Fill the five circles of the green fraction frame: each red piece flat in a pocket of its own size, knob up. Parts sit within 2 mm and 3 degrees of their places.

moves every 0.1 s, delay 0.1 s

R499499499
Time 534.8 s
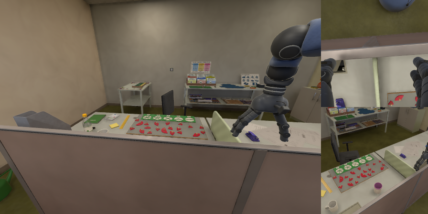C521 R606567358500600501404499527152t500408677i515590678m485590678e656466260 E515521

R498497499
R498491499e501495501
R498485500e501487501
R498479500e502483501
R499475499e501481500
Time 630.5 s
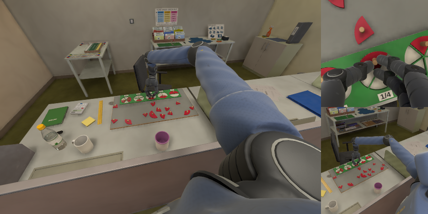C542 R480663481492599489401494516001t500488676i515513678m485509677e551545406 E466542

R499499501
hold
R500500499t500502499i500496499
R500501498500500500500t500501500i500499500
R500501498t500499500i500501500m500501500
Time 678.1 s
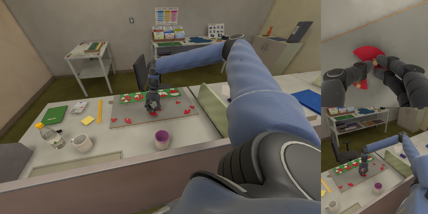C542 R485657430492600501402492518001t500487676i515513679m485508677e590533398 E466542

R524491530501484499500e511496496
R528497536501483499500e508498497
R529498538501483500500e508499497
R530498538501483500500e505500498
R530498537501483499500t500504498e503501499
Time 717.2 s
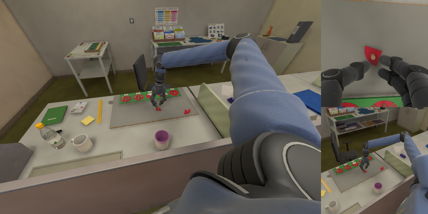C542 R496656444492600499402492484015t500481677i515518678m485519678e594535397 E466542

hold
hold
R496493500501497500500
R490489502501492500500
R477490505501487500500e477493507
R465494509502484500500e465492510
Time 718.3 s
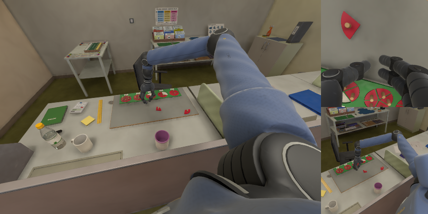C542 R468654452491600500417492445015t500481677i515518678m485519678e563530404 E466542

R453498513502483502500e451501504
R452499513502483502500
R452498513503483502500
R452498513502483502500
R453498513502483502500
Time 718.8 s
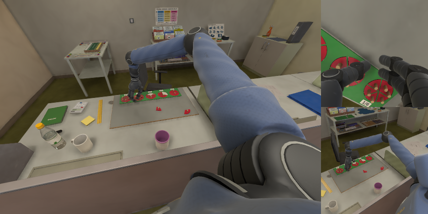C542 R441653460489599499440493420015t500481677i515518678m485519678e535531404 E466542

R456499512502483502500
R462498511502484502500
R475497507502487502500
R487498503502491502500
R496498500501495501500e492501498
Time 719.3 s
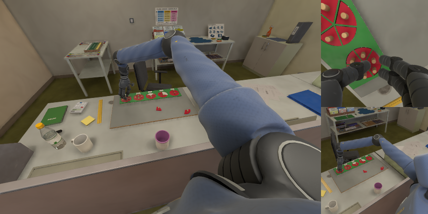C542 R422653467486599498467493406015t500481677i515518678m485519678e517532402 E466542

hold
hold
hold
hold
hold
R500499498
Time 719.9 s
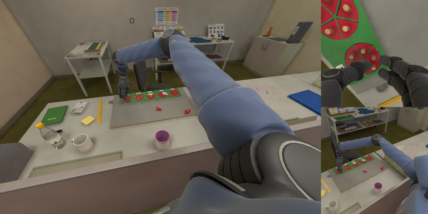C542 R421653467486599498469493405015t500481677i515518678m485519678e516531401 E466542

R501499498
hold
hold
hold
R499504499501501502500
R499510499501502503500
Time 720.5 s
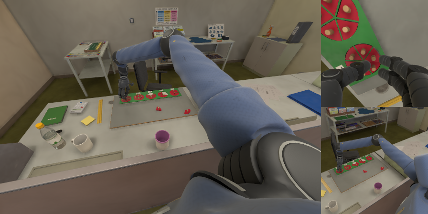C542 R421654467484599498468493405015t500481677i515518678m485519678e517532402 E466542

R500512500
R499510500t500505500i500496500m500495500
R498506498i500495500m500494500
R499502498t500505500i500495500m500494500
Rt500505500i500495500m500494500
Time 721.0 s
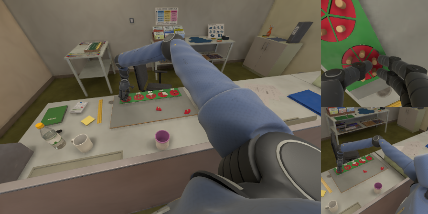C542 R421660467483599499467493406006t500485677i515514678m485514679e518536402 E466542

Rt500505500i500495500m500494500
Rt500501499i500499499m500499499
R500498499t500503498i500496498m500498498
R500496500496501496500
R499494500491502491500t500504498m500498499
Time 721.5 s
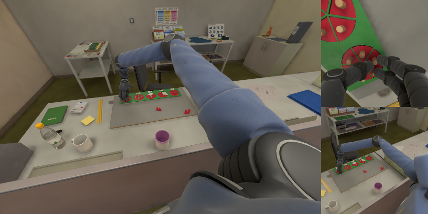C542 R421659467485599496466491406000t500488676i515512678m485509677e514536402 E466542

R496495498490502490500
R497499498492502491500m500499500
R499498498493502492500t500500502i500499501m500500502
R498496498t500501502i500497501m500499502
Ri500497501
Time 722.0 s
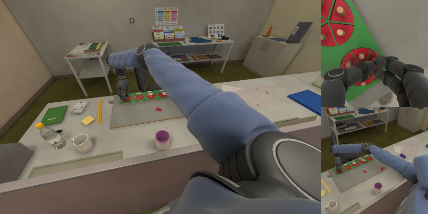C542 R420658467498598482462483409000t500490676i515509678m485508678e486544392 E466542

Rt500502499i500498499m500497499
Rt500504499i500497499m500496499
Rt500503499
Rt500503499m500497499
R501498497t500502499
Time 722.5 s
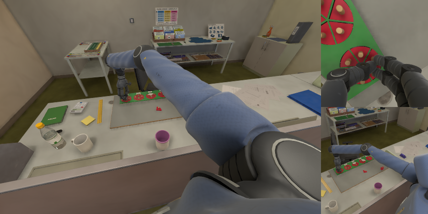C542 R420658467499598482462483409000t500492676i515507678m485506678e485544391 E466542

hold
Rt500501500i500499500m500499500
hold
hold
Rm500500499
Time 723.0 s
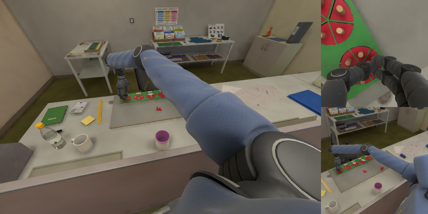C542 R420658467499598482462483409000t500492677i515507678m485506679e485544391 E466542

Rt500501500
hold
hold
Rm500499500
hold
hold
hold
Ri500499500
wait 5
Rt500500499
hold
Rt500501499
Rt500502499i500498499m500498499
hold
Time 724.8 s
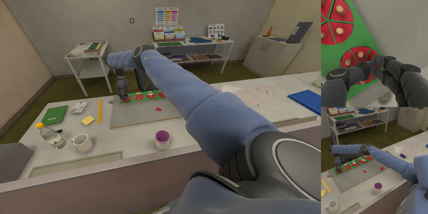C542 R420658467499598482462483409000t500492676i515507678m485507678e485544391 E466542

hold
hold
hold
hold
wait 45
R501493498
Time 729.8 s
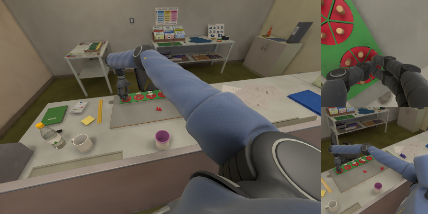C542 R420658467499598482462483409000t500492676i515506678m485506678e485544391 E466542

R502488497500501500500t500499500i500502500m500501500
R507488495501505500500t500493500i500507500m500507500
R515491493501509500500t500489500i500511500m500511500
R526495491501511500500i500510500m500510500e546489518
R532497489501512500500e554489518
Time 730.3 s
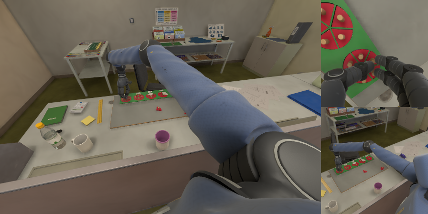C542 R425654466497599484453484413007t500484676i515513678m485513678e501537398 E466542

R536498487501513500500m500503500
R538498485501514500500t500499500
R543498485501514500500
R546498484501515500500
R548498484501516500500
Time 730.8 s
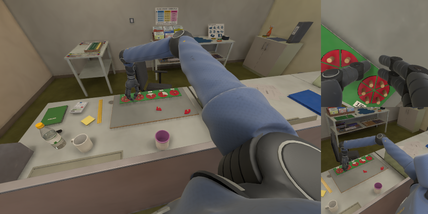C542 R446654459494599488432487428015t500481676i515518678m485518678e539533405 E466542

R548498484501516500500e558502501
R547499484501515500500e555502498
R546498484501515499500e554502495
R547499483501516499500
R548499483501516499500
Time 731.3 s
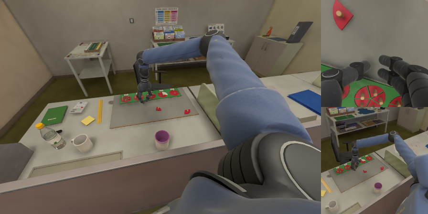C542 R472654451491599494413489452015t500481676i515518678m485518678e572533403 E466542

R546498485500515499500e544499490
R542499486500515498500e537498490
R535500487501515498500e531503491
R523505491501512499500e520506494
R511506496500508499500
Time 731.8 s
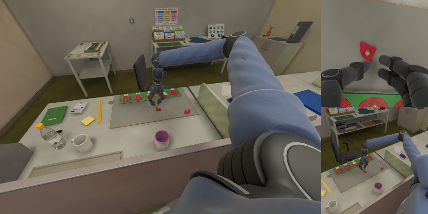C542 R494655444492600499403492479015t500481676i515518678m485518678e593534397 E466542

R503504498
hold
R500498498500500500500
hold
R500500499
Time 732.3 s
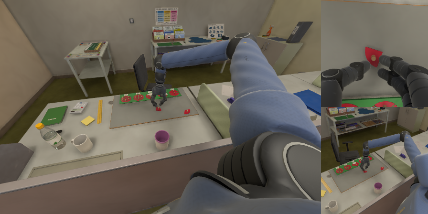C542 R496657443492600499402492484015t500481676i515518678m485518678e594534397 E466542

R500507500
R500512500
R499512499
R499509498t500504500i500495500m500495500
R500505498
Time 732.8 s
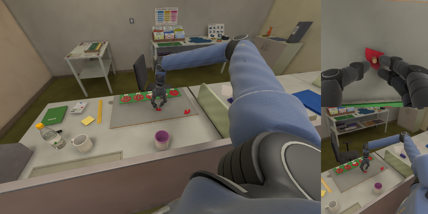C542 R496662443492600499402492484015t500481676i515518678m485518678e593537398 E466542

R500502499t500504500
Rt500504500i500495500m500495500
Rt500504500i500495500m500495500
Rt500499500i500499500m500495500
R500497498t500501500i500499500m500499500
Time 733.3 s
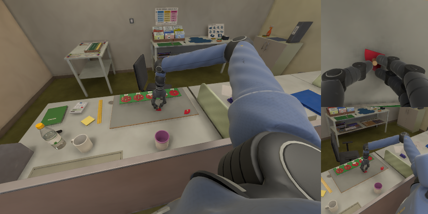C542 R496664443492600499402492484003t500486677i515512679m485510678e593538398 E466542

R500492498t500504498i500496498m500499499
R499485500500499500500t500505498
R497477504501494500500i500495498m500499499
R495475511501489499500
R490482520501485499500e477488506
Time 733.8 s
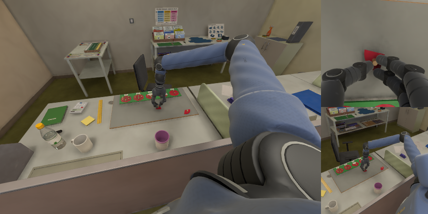C542 R495657445492600499403492477001t500486676i515512678m485508677e592534398 E466542

R486492528501483499500e468492509
R485496532501483499500e466496509
R485498534502483499500e464498509
R486498534502483499500e464500508
R485497533502483499500e462499507
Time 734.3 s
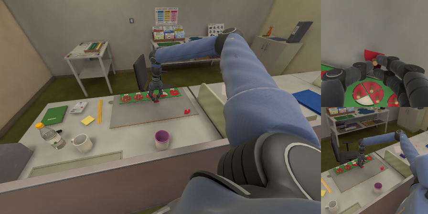C542 R488654462495600498415495448001t500486676i515512678m485508677e574530402 E466542

R485498532503483500500e463500506
R485498533503483500500
R485498534503483500500
R484498533503483500500
R485498532502483500500e457514503
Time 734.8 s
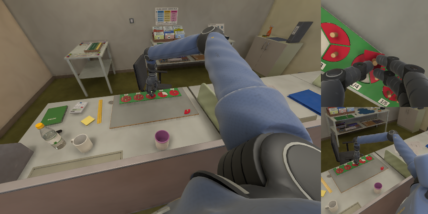C542 R480653481495600500437497422001t500486676i515512678m485508677e553530405 E466542

R487499529502484500500e459517502
R490502522503485500500e466516501
R493505514503487500500e475518501
R497508505502493500500e485518501
R500510500501497500500e491517501
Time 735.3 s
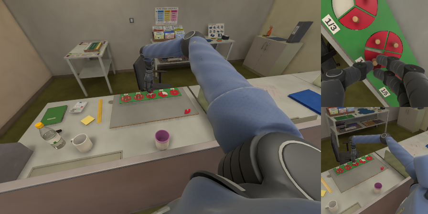C542 R475655494495600501461499408001t500486676i515512678m485508677e539536405 E466542

Re496513501
hold
hold
hold
hold
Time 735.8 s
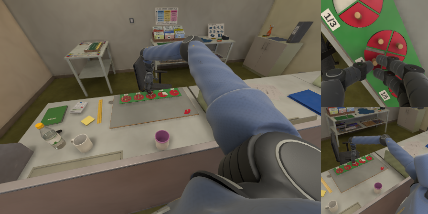C542 R475657494495600502462500407001t500486676i515512678m485508677e540538405 E466542

R500502498
R500505498500499499500
R500504498
R500502497
R501500496
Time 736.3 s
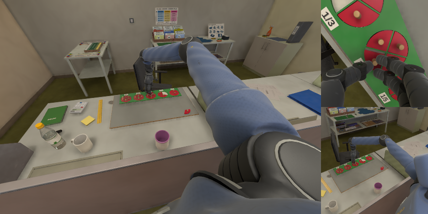C542 R475660494496600501463500407001t500486676i515512678m485508677e539540405 E466542

R502499495
R501499496
R500500497t500502500i500496499
R499500499t500501500i500499500
R499500500t500499500i500501500m500501500
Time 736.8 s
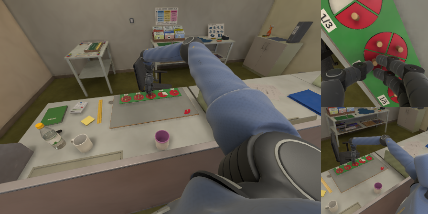C542 R475661493496600502463500407001t500486676i515512678m485508677e540540406 E466542

Rt500498499i500503500m500503500
R500497498t500497499i500504500m500504500
R500492498t500496500i500505500m500505500
R501487498
R505482495500499500500i500503500m500505501
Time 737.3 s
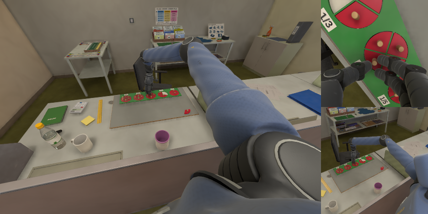C542 R475659494496600502463500407010t500482676i515516679m485512677e540539405 E466542

R511481490499499500500m500504501
R522487482499499500500m500504501
R532495475499499499500
R539498471499499500500
R539498470498498500500e546496495
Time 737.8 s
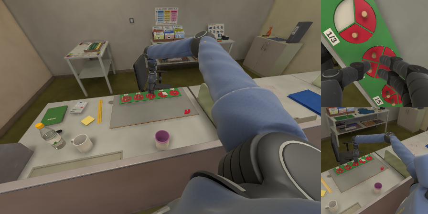C542 R486654485496600501465499406014t500481676i515519679m485517678e562533404 E466542

R540499469e544496493
R539498470498499500500e542498492
R540499470498499500500
R539498470498498500500
R539499469
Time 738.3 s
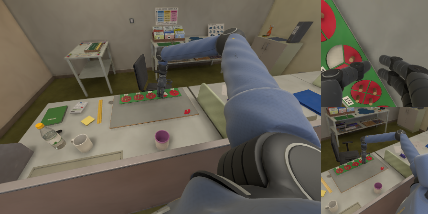C542 R508654469496600499467497406015t500481676i515519679m485518678e589531398 E466542

R540498469498499499500
R540498470498499499500e539501484
R539498470498498499500e538502483
R539498470e539505481
R540499470498499499500e540507479
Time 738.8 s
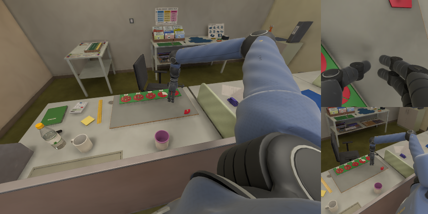C542 R530654452497600497470496405015t500481676i515519679m485518678e614532388 E466542

R539499470e538508478
R538499470498498500500e537510477
R536499472e534511477
R532500475499499499500
R521503483499499499500
